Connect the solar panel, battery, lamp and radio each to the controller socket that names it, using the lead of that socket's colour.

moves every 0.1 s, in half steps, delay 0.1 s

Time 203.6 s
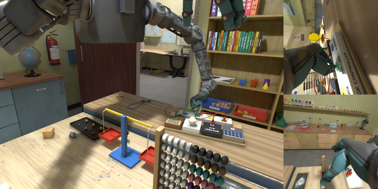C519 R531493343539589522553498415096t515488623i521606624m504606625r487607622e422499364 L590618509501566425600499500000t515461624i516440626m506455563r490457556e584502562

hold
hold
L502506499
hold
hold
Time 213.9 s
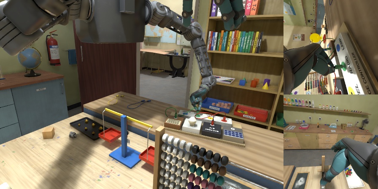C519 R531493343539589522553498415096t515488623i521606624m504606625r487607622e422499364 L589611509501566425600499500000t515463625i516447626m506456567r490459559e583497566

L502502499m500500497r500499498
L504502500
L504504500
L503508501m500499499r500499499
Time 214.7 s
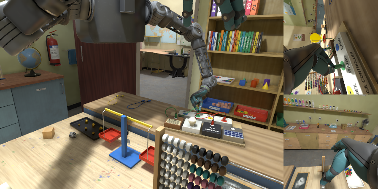C519 R532493343539589522553498415096t515488623i521606624m504606625r487607622e422499364 L590612508500566425600499500000t513463624i516447626m506455563r490457556e583498565

L496518502
L498516501
L499516503
Lt506492498i502511496
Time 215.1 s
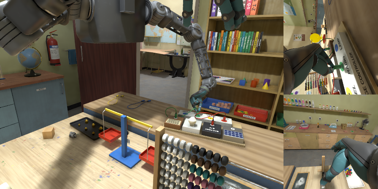C519 R531493343539589522553498415096t515488623i521606624m504606625r487607622e422499364 L589614509500566425600500500000t510462624i516447626m506455563r490457555e583499565

Lt506493498i502510497m500500502r500501502
hold
Lm500500503r500501503
hold
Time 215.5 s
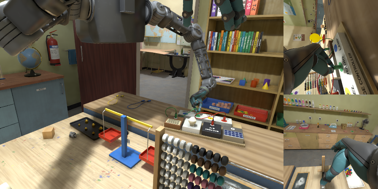C519 R531493343539589522553498415096t515488623i521606624m504606625r487607622e422499364 L589614509500566425600500500000t510463624i517448626m506455565r490458557e583500565

Lt506490497i502511496r500500501
Lt505488497i502512496m500500499r500500499
Lt505487496i502513495r500499498
L500510500
Lm500500498
L503508501
hold
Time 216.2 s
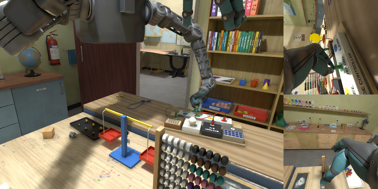C519 R531493343539589522553498415096t515488623i521606624m504606625r487607622e422499364 L589614509500566425600500500000t510463624i516448626m506455565r490457557e583500565

L504506500
L504502500
L504500500
L504498500
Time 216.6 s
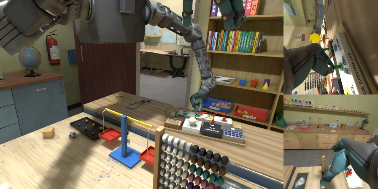C519 R531493343539589522553498415096t515488623i521606624m504606625r487607622e422499364 L590614509500566425600500500000t511463624i516448626m506455563r490457557e583500565

hold
hold
Lt504489497i502512496r500500499
Lt504488496i502513495
hold
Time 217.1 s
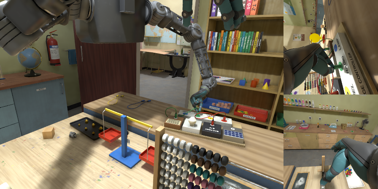C519 R531493343539589522553498415096t515488623i521606624m504606625r487607622e422499364 L590614509500567425600499500000t512463624i516448626m506455563r490457556e583499565

Lt504489497i502511496
Lt504497499i501501499m500501504r500501504
L502500499t504506500i499488500m500502508r500500507
Lt503509500i498486500m500500507r500502509
Lt501510500i498487499m500500504r500502507
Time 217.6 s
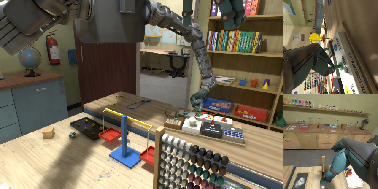C519 R531493343539589522553498415096t515488623i521606624m504606625r487607622e422499364 L590614509501566425600499500000t515465624i516442626m506457569r490458561e583499565

Lt500506500i499494499m500500502
Lm500500502
Lm500500502
L499496503i500500501m500500502
L501490506
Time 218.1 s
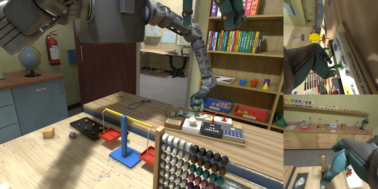C519 R531493343539589522553498415096t515488623i521606624m504606625r487607622e422499364 L590614509501566425600499500013t515473624i515433625m506457573r490460566e583499565

L503480514
L504470521
L499462530504502498500
L492460533509506496500
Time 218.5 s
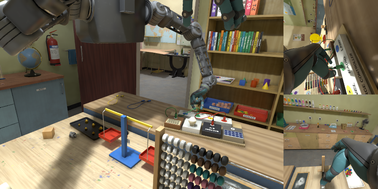C519 R531493343539589522553498415096t515488623i521606624m504606625r487607622e422499364 L590610512501567425600499500013t515473624i515433626m506457574r490460566e583496567

L479462535520510490500
L464466536530516485500
L451470536539520480500
L444472535546524479500
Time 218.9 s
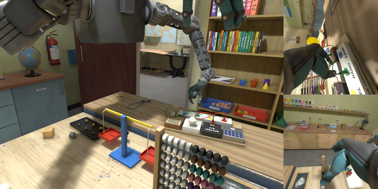C519 R531493343539589522553498415096t515488623i521606624m504606625r487607622e422499364 L587603519501575434600493493013t515473624i515433626m506457574r490460566e580485575

L441474534546524477500
L442476536546524477500
L439482539546524477500
L437490545546522479500
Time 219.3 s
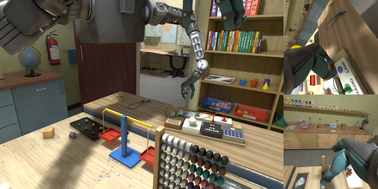C519 R531493343539589522553498415096t515488623i521606624m504606625r487607622e422499364 L575599527506592460595483474013t515473624i515433626m506457574r490460566e576475581

L431502550541520479500
L425514560538518481500
L420524564534518483500
L420530569532516484500
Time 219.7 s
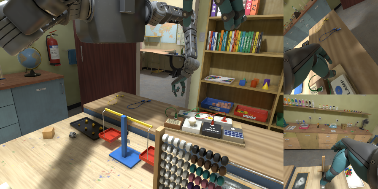C519 R531493343539589522553498415096t515488623i521606624m504606625r487607622e422499364 L562599538516598486587480455013t515473624i515433626m506457574r490460566e575474582

L419532570532516484500
L417532571532516484500
L418532568532516484500e515574468
L419532570532514484500
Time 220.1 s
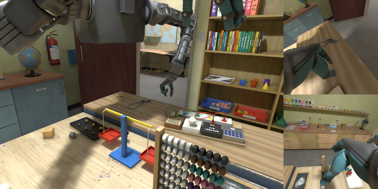C519 R531493343539589522553498415096t515488623i521606624m504606625r487607622e422499364 L546605552526596505579482441013t515473624i515433626m506457574r490460566e578483578

L420534569530516485500
L418536573531516487500
L417536571532516484500
L419536570532514484500e466618450
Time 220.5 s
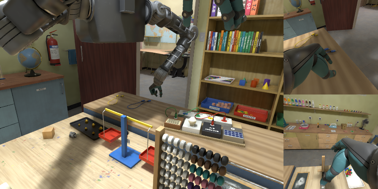C519 R531493343539589522553498415096t515488623i521606624m504606625r487607622e422499364 L530611567538590521570488430013t515473624i515433626m506457574r490460566e578502571

L420538567530514485500
L427536564529514486500
L437530554524510490500
L456522538517508494500
